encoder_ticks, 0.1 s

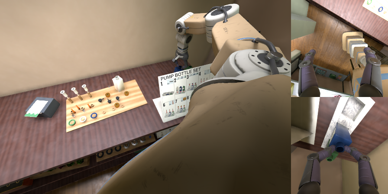R joints 92 68 -119 52 -67 2 84, 314 -713 953, -3 -25 -97, 99 -13 0, 19, tips 0 -17 145, 0 18 146. L joints 154 29 -132 97 -84 52 -131, 355 311 1280, 0 0 -100, 0 -100 0, 126, tips 0 75 146, 0 -74 147. Torso joints 608. Base. Head -48 53. Camera 65 -57 1468, 40 -44 -80, -74 -67 0
3094,2825,698,2639,1289,2071,3009,19,0,-17,145,0,18,146,3803,2378,541,3148,1095,2635,560,126,0,75,146,0,-74,147,608,0,0,2048,1501,2655

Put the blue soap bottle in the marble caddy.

3081,2822,700,2635,1300,2074,3012,4,0,-3,140,0,-3,137,3803,2378,541,3148,1095,2635,560,126,0,75,146,0,-74,147,608,0,0,2048,1501,2654
